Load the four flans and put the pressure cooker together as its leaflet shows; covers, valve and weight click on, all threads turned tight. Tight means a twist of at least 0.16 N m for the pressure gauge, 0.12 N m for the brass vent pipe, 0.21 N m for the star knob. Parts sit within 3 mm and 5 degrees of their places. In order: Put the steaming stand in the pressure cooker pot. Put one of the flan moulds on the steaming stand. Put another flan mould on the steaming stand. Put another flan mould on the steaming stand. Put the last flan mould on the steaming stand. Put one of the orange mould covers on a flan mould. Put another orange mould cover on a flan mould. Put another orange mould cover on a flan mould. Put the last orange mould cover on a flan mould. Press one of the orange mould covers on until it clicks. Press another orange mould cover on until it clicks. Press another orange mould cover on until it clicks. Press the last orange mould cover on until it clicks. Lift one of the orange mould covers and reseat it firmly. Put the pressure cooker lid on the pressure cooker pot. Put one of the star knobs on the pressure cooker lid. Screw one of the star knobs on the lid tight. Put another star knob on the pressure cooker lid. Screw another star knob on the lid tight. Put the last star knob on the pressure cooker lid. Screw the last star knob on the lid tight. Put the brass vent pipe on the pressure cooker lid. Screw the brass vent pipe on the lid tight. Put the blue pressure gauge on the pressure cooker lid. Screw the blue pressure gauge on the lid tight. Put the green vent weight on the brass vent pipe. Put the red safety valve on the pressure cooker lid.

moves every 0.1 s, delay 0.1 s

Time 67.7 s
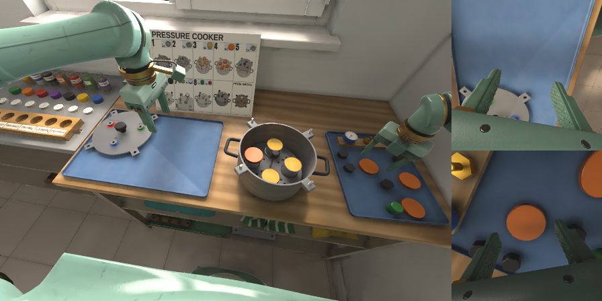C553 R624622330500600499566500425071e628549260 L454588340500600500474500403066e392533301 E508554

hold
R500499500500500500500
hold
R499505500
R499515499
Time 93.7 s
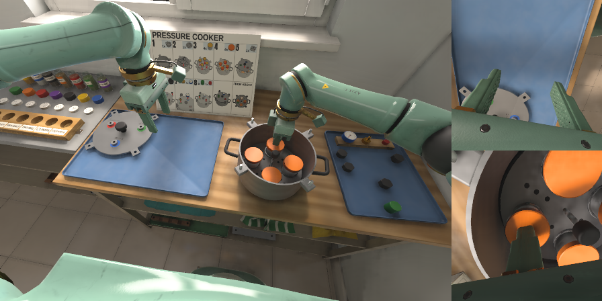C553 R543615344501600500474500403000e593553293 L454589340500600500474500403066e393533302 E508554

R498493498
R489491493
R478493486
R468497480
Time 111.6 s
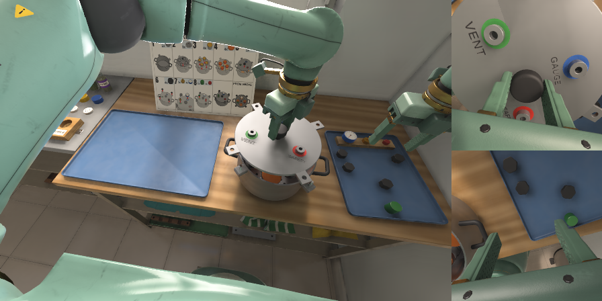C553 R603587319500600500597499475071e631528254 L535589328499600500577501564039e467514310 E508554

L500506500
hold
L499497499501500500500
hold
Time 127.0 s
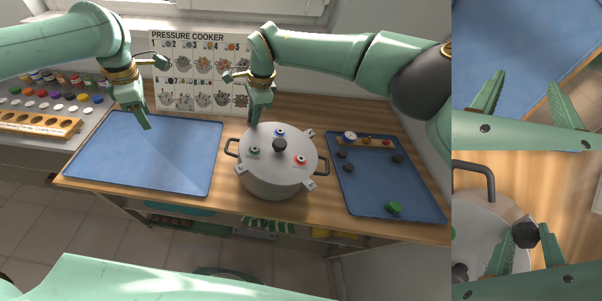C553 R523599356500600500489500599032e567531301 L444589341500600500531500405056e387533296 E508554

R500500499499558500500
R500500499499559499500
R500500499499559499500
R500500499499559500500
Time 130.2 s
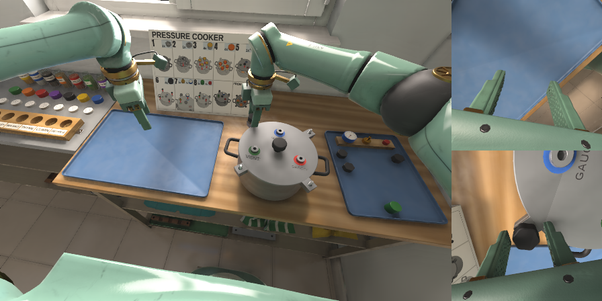C553 R523600356500600500518500402045e569539301 L444589341500600500531500405056e387533296 E508554

R500500499501441501500
R500499499501442500500
R500499499501442500500
R500499500501442501500
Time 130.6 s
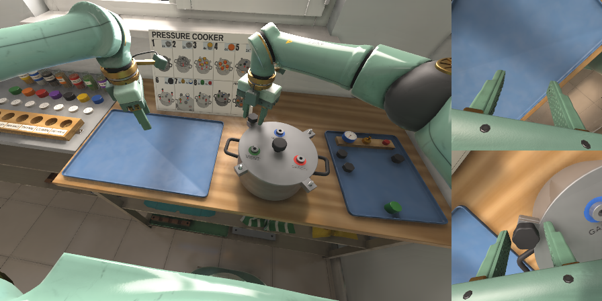C553 R523600356500600500588500452045e569536301 L444589341500600500531500405056e387533296 E508554

R499499500501441501500
R500499499501441501500
R500499499501441500500
R500500500501441500500e499500500
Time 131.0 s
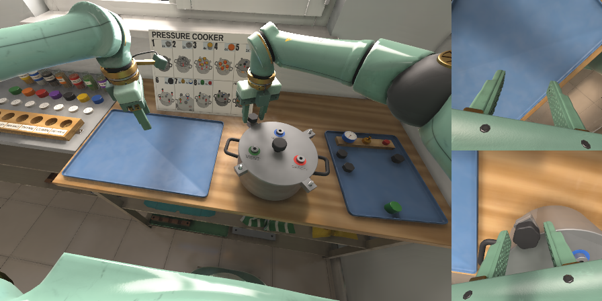C553 R523600356500600500593500536045e568534301 L444589341500600500531500405056e387533296 E508554

R499499500501442501500
R500500499501440501500
R501499499501441501500
R500499499501445500500
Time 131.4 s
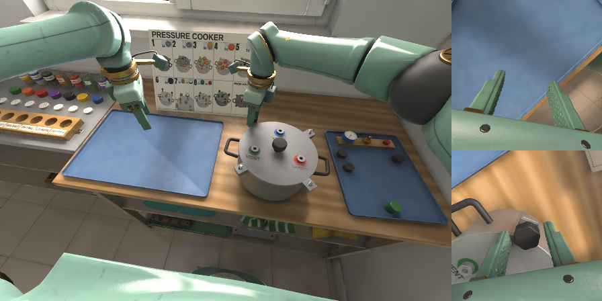C553 R523600356500600500531500595045e568533301 L444589341500600500531500405056e387533296 E508554

R500499500500466500500
R500500500500488500500
hold
hold
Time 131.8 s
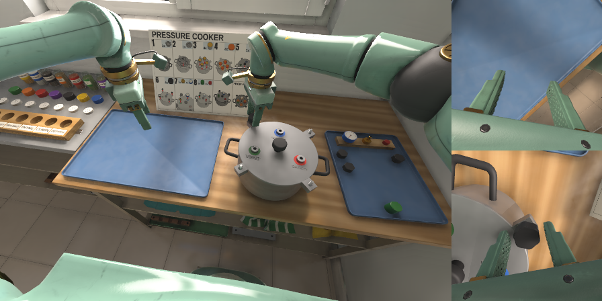C553 R523600356500600500478500598045e568532301 L444589341500600500531500405056e387533296 E508554

R500499499500507500460
R500499499499516500460
R500499499499533500468
R500500499499550500500
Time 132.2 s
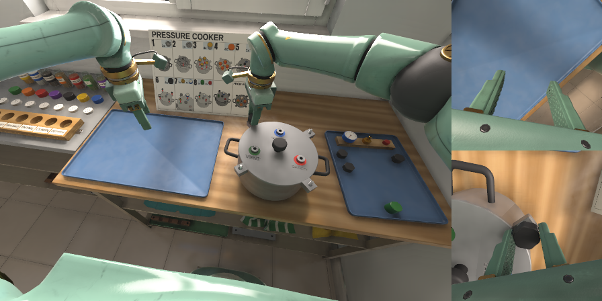C553 R523600356500600500489500599032e568532301 L444589341500600500531500405056e387533296 E508554

R500500499499557500500
R500500499498558500500
R500500499498559500500
R500500499498559500500
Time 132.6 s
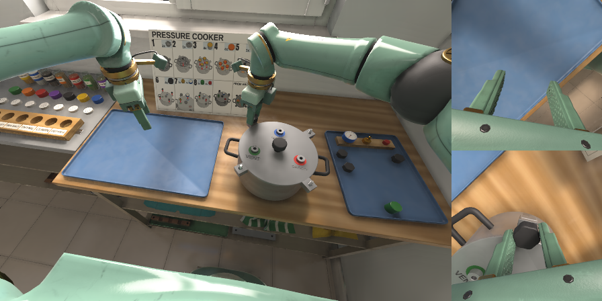C553 R523600356500600501564499577032e569533301 L444589341500600500531500405056e387533296 E508554

R500500499498558500500
R500500499498559500500
R500500499499559500500e501508500
R500500499499559500500
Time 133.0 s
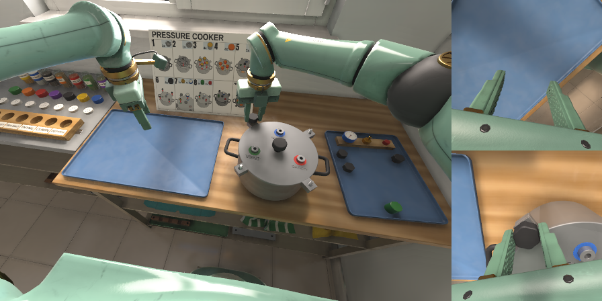C553 R523600356501600500600499499032e568535301 L444589341500600500531500405056e387533296 E508554

R501500499499558500500
R501500499498558500500
R501500499498559500500
R501500499498559500500
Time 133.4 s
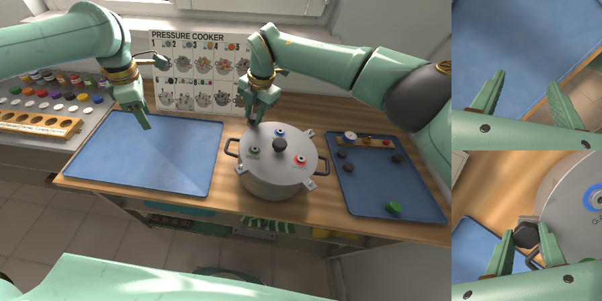C553 R523600356500600500563500422032e569538301 L444589341500600500531500405056e387533296 E508554

R501500499498559500500
R501500499498559500500
R501500499498559500500
R501500499497559500500
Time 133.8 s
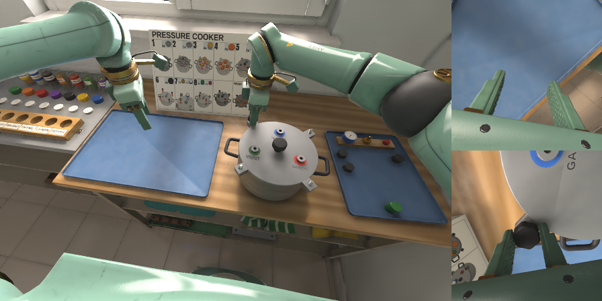C553 R523600356500600501479501402032e570540301 L444589341500600500531500405056e387533296 E508554

R501500499497559500500
R501500499498555500500e498510499
R501499499499535501500
hold
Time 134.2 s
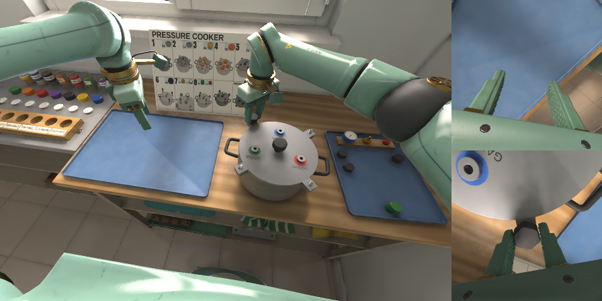C553 R523600356501600501412501453032e569543300 L444589341500600500531500405056e387533296 E508554

hold
R501499499499500501500
hold
hold
R501499499499493501514
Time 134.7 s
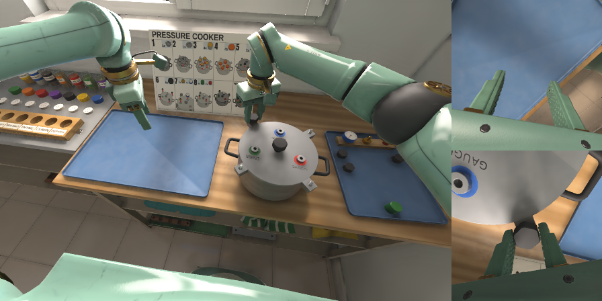C553 R523600356501600501407501463032e569544300 L444589341500600500531500405056e387533296 E508554

R501499499499484501500
R501499499500467501500
R499499499500451501500
R499499499500443501500
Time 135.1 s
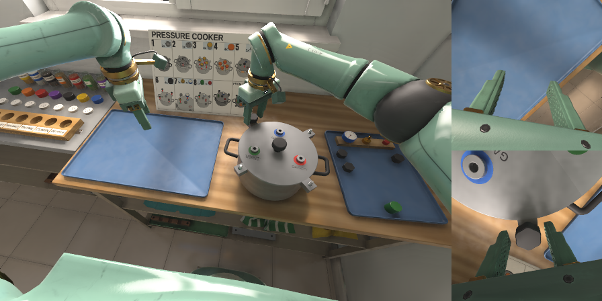C553 R523600356500600500426500433046e569543300 L444589341500600500531500405056e387533296 E508554

R499500500501442501500
R500500500501442501500
R500499499501442500500
R500499499501442500500
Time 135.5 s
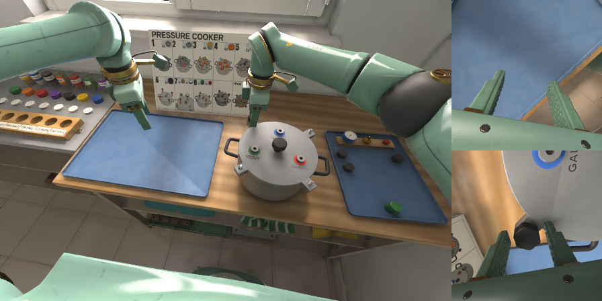C553 R523600356500600499503499400046e569540301 L444589341500600500531500405056e387533296 E508554

R500499499501442501500
R500499499501442501500
R500499500501442500500
R500499500501442500500
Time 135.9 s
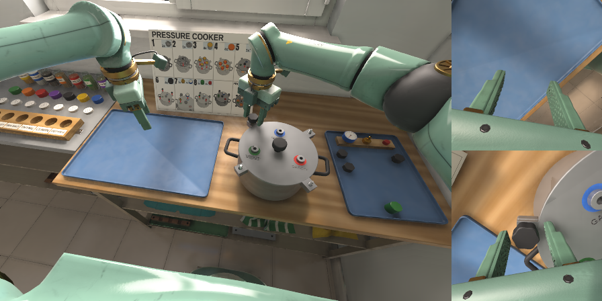C553 R523600356500600499579500439046e569537301 L444589341500600500531500405056e387533296 E508554

R500500499501443501500
R500500499501443501500
R500499500501443501500
R499499499501442501500
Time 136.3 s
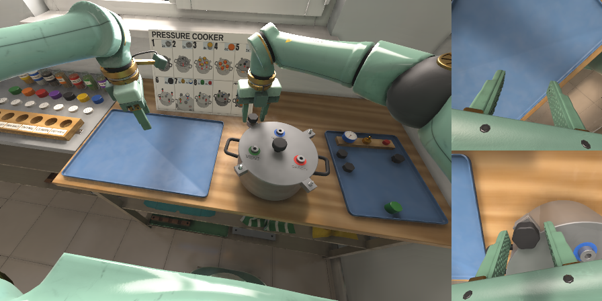C553 R523600356500600500598500520046e568535301 L444589341500600500531500405056e387533296 E508554

R500499499501442501500
R501499500501442500500
R500499500501442500500
R499499499501443501500
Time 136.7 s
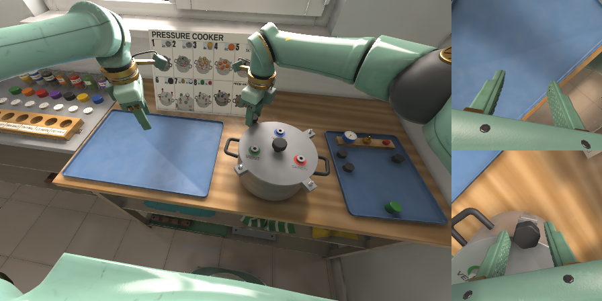C553 R523600356500600500548500588046e568533301 L444589341500600500531500405056e387533296 E508554

R500499499501442501500
R501500500501442500500
R500500500501447500500
R500499500500467500500
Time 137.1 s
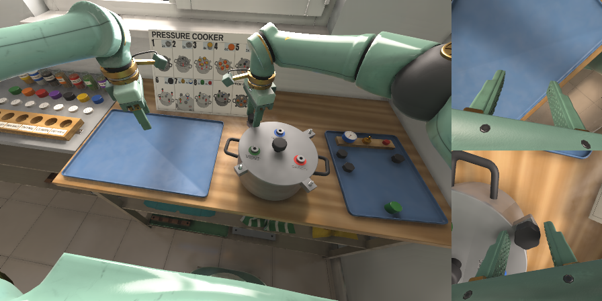C553 R523600356500600500465500594046e567531301 L444589341500600500531500405056e387533296 E508554

R500499499
hold
hold
R500499499500506500460
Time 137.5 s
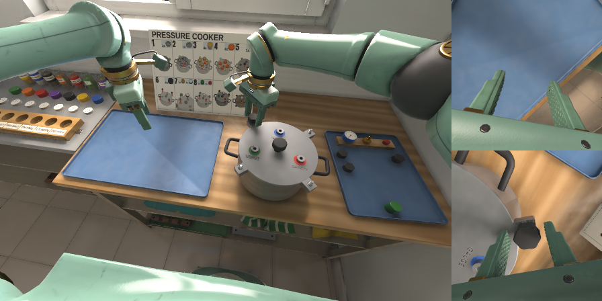C553 R523600356501600500447501585046e567531301 L444589341500600500531500405056e387533296 E508554

R500499499500515500460
R501500499500533500468
R501500499499550500500
R501500499499557500500e503507500
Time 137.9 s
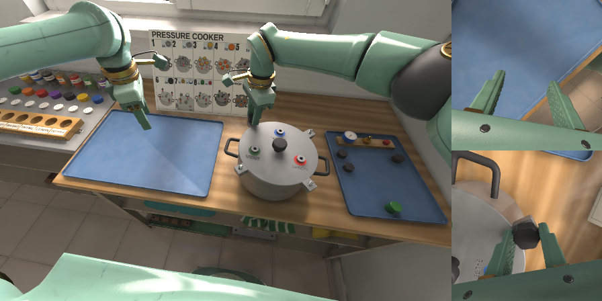C553 R523600356500600500480500598032e567531301 L444589341500600500531500405056e387533296 E508554

R501500499499558500500
R501500499498558499500
R501500499498557500500
R501500499498559500500
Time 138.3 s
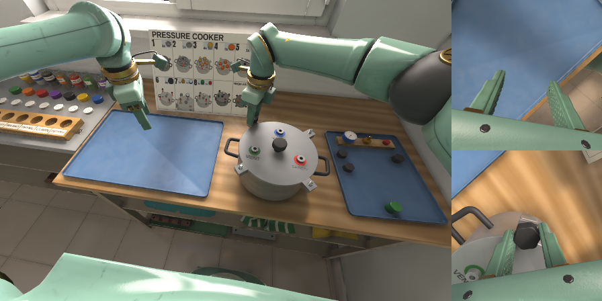C553 R523600357500600501562499578032e568533301 L444589341500600500531500405056e387533297 E508554

R501500499498558500500
R500500498498558500500
R500500498498557501500
R500500498499558501500
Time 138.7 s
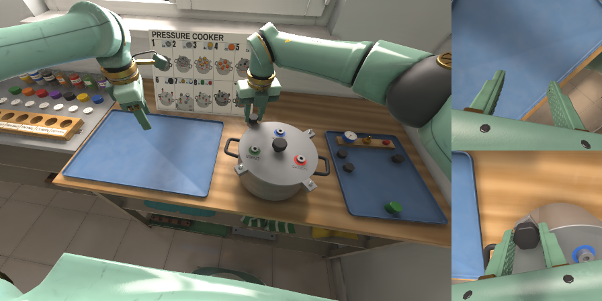C553 R523600356501600500600499503032e568535301 L444589341500600500531500405056e387533296 E508554

R500500499499558500500
R500500499499558500500
R500500499499557500500
R500500499498558500500e501509499
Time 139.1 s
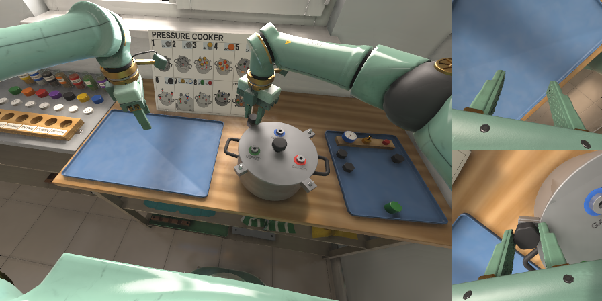C553 R523600357500600501567500426032e569537301 L444589341500600500531500405056e387533297 E508554

R500500499498558500500
R500500499498558500500
R500500499498557500500
R500500499498558500500
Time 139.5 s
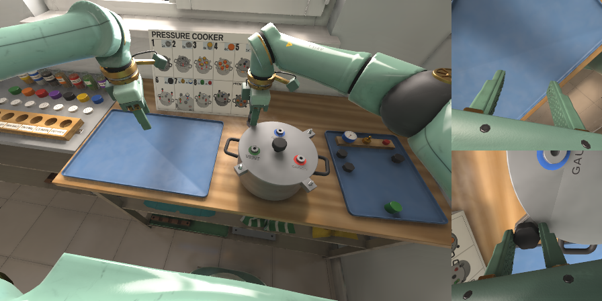C553 R523600356500600501487501401032e569540301 L444589341500600500531500405056e387533297 E508554

R500500499498554500500
R500500499498534501500
R500500499498513501500
hold
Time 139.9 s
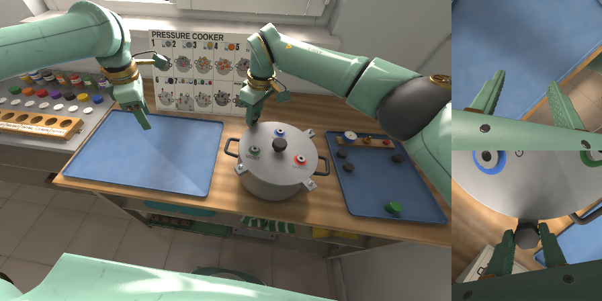C553 R523600356501600501432501427032e570542301 L444589341500600500531500405056e387533296 E508554

hold
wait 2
R500500500499501501514
hold
hold
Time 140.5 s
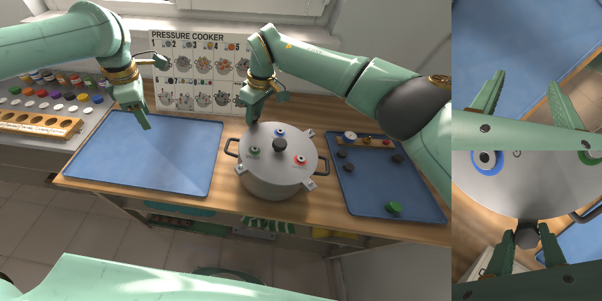C553 R523600356501600501431501428044e569542301 L444589341500600500531500405056e387533297 E508554

R500499499
R500490499500499500500
R500475499500498500500
R508466497500487500500
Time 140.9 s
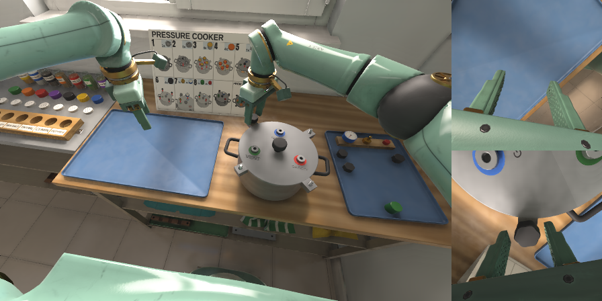C553 R523597356500600500432500427046e569541301 L444589341500600500531500405056e387533296 E508554

R522466492500469500500
R536475487500455500500
R547487483500449500500
R553497481500446500500
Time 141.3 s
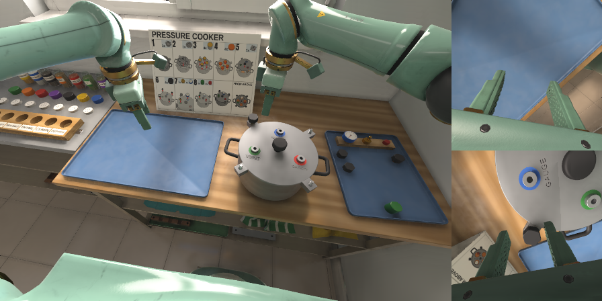C553 R534585352500600500475500403046e579532299 L444589341500600500531500405056e387533296 E508554

R554504480500445500500
R554507480500445500500
R554510480500446500500
R554511481500447500500
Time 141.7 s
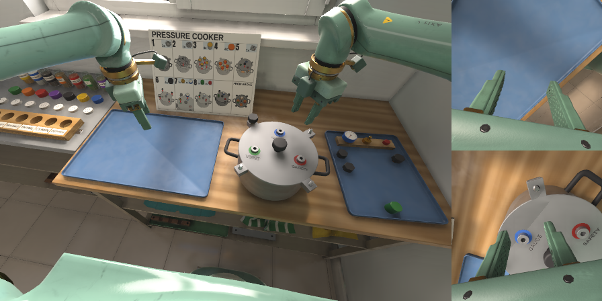C553 R557587344500600500553500415046e601528290 L444589341500600500531500405056e387533296 E508554

R554511481501446500500
R552513481501446500500
R552516481500445500500
R550520482500446500500
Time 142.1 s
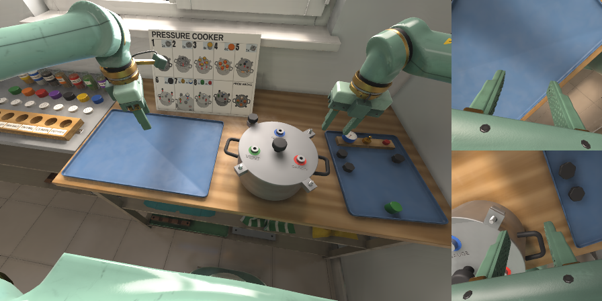C553 R581593336500600500598500481046e617528277 L444589341500600500531500405056e387533296 E508554

R548526483501446500500
R541533485501447499500
R533540488501447499500
R522540492501453500500
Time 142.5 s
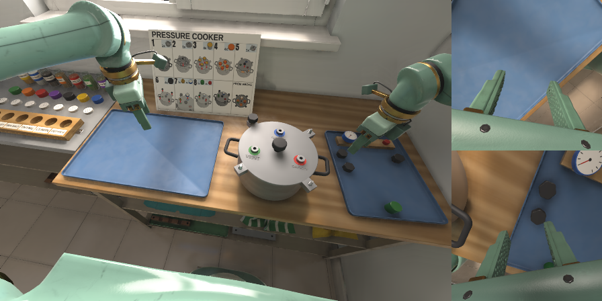C553 R600606329500600500582500558046e626531266 L444589341500600500531500405056e387533297 E508554

R511533496500465500500
R504521498500479499500
R500508499501491500500
R500501500501498500500
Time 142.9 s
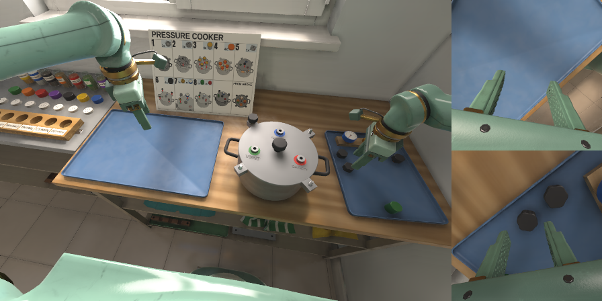C553 R604618328500600499548500588046e627537264 L444589341500600500531500405056e387533296 E508554

R500499500
hold
R499506500500500500496
R499518500
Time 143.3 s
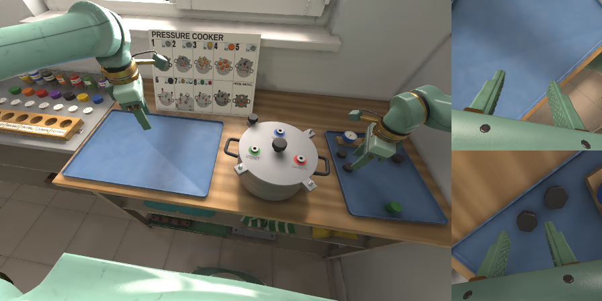C553 R604618328500600500548500588044e627537264 L444589341500600500531500405056e387533296 E508554

R500525500
R500524500
R500517500
R500507499
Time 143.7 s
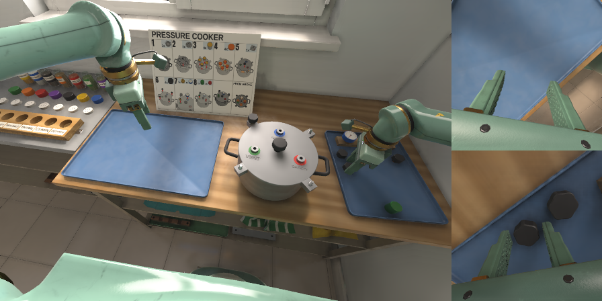C553 R604628328500600500547500588042e625541266 L444589341500600500531500405056e387533296 E508554

hold
hold
R500500500
R500500500500501500460
hold
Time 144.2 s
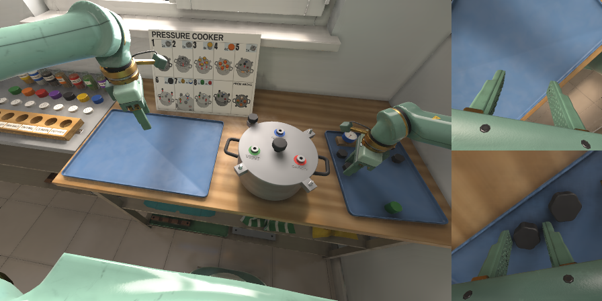C553 R604629328500600500547500588042e625542267 L444589341500600500531500405056e387533296 E508554

R500499500500500500500
hold
R500491499500499500500
R500476499500498500500
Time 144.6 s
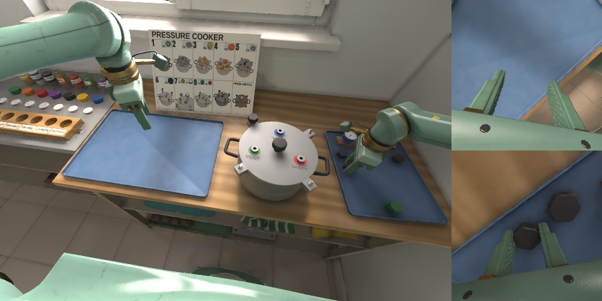C553 R604629328500600500548500588032e625542267 L444589341500600500531500405056e387533296 E508554

R494464497500487500500
R483461492500467500500
R474463487500453500500
R467467484500447500500
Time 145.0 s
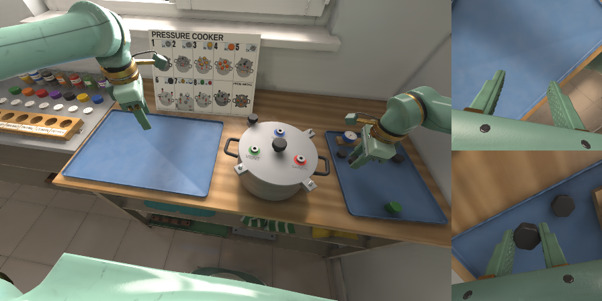C553 R601616327500600500525499597032e627536264 L444589341500600500531500405056e387533296 E508554

R463469481500445500500e497477502
R461471480499445500500
R460473480499445500500
R459474479500444500500
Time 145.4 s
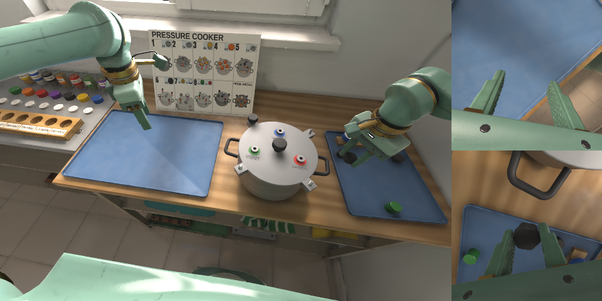C553 R586603319500600501448500586032e627526263 L444589341500600500531500405056e387533297 E508554

R458475479500444500500
R458476479499445500500
R458480479499446500500
R459485480499449501500
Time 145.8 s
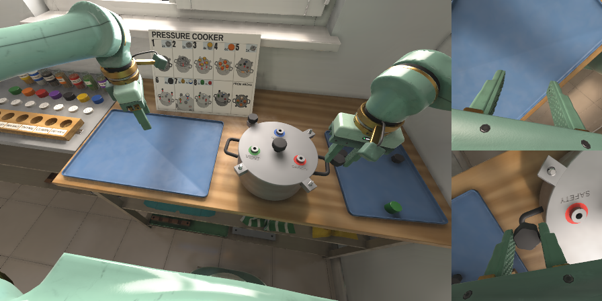C553 R568592311501600500402501520032e622518267 L444589341500600500531500405056e387533297 E508554

R467494484500458501500
R480506490500472501500
R490511494500484501500
R497506498500494500500
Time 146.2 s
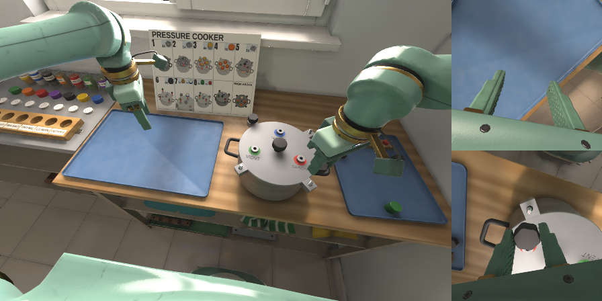C553 R555590304500600500408500460032e617515273 L444589341500600500531500405056e387533297 E508554

R499501499500498500500
hold
hold
R502508493
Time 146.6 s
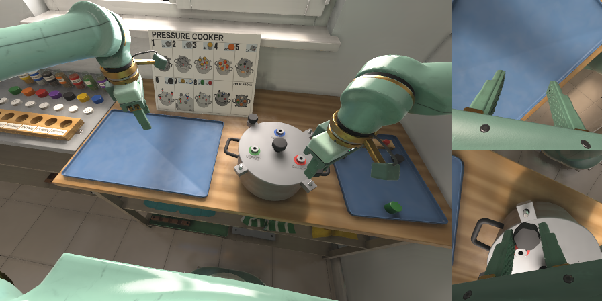C553 R554591304500600500411500454032e616515274 L444589341500600500531500405056e387533296 E508554

R504515488
R503514491
R501508497
R500506499
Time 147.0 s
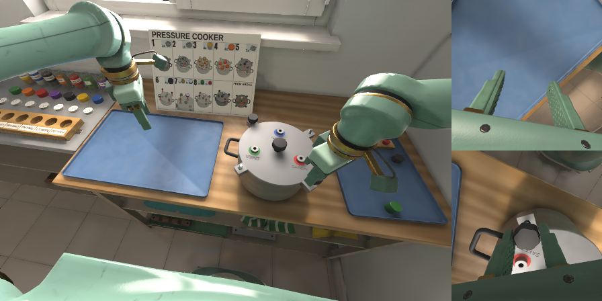C553 R555596301500600500411500454032e617518274 L444589341500600500531500405056e387533297 E508554

R500505500
hold
hold
hold
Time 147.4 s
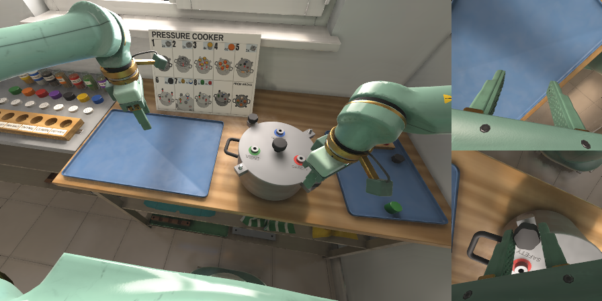C553 R555598301500600500411500454032e617519274 L444589341500600500531500405056e387533296 E508554

R500503499
R500506499500504500500
R500505500500524500500
R500502500499546500500
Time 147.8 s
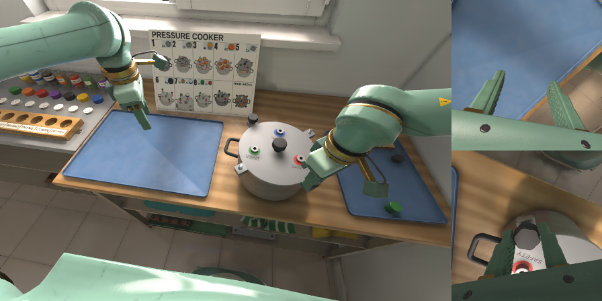C553 R555600301500600500408500461032e617520274 L444589341500600500531500405056e387533297 E508554

R500502500499556500500
R500502500499558500500e503509499
R500502500499558500500
R500502500499559500500
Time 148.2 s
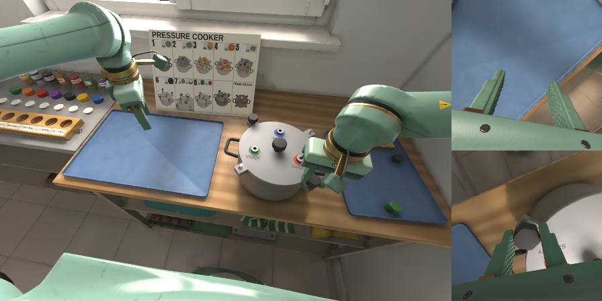C553 R555600301500600500408500540032e618524274 L444589341500600500531500405056e387533297 E508554

R500502500499559500500
R501502500499559500500
R501501500499558500500
R501501500498558500500
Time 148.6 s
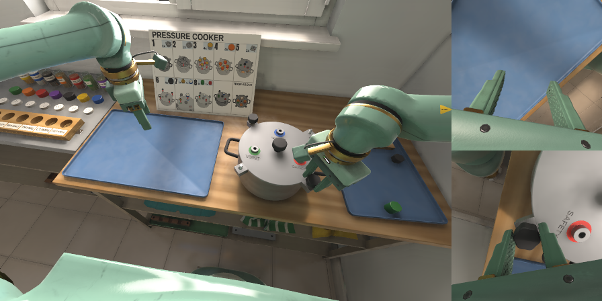C553 R555600301500600501472499596032e620529274 L444589341500600500531500405056e387533297 E508554

R501501500498558500500
R501501500498558500500
R501501499498559500500
R501501499498558500500
